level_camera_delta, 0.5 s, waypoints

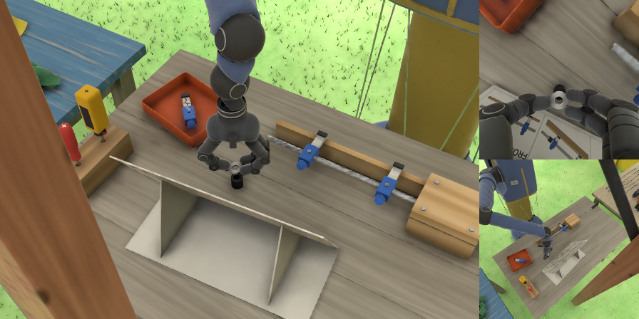R -48 982 810, 0 100 0, 100 0 0, 21, tips 0 -24 159, 15 20 160, -15 19 160. Camera 1043, -3 76 65, 100 4 0

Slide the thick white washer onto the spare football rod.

R512493524490557468485t500504499i500497499m500497499
